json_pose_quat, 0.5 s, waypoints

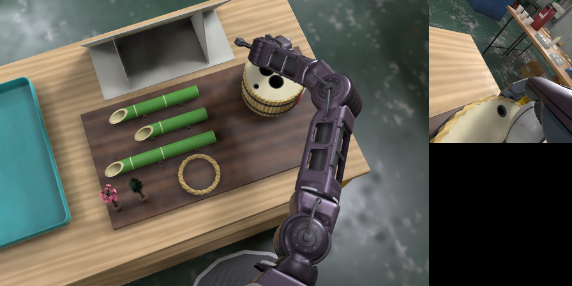R 313 -671 110, 0 0 -100, -23 -97 0, 61, tips 6 4 104, 22 75 105, 8 81 105, -8 36 47, -18 35 43. Base. Camera 174 10 1354, 13 -28 -95, -89 -45 1
{"arm": {"position": [0.313, -0.671, 0.110], "rotation": [0.000, -0.993, 0.117, -0.001], "gripper": 0.061, "thumb": [0.006, 0.004, 0.104], "index": [0.022, 0.075, 0.105], "middle": [0.008, 0.081, 0.105], "ring": [-0.008, 0.036, 0.047], "little": [-0.018, 0.035, 0.043]}, "base": [0.000, 0.000, 0.000]}

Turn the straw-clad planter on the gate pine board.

{"arm": {"position": [0.314, -0.670, 0.125], "rotation": [0.004, -0.994, 0.113, 0.000], "gripper": 0.081, "thumb": [0.012, -0.013, 0.102], "index": [0.021, 0.090, 0.104], "middle": [0.006, 0.091, 0.105], "ring": [-0.008, 0.034, 0.051], "little": [-0.018, 0.033, 0.047]}}
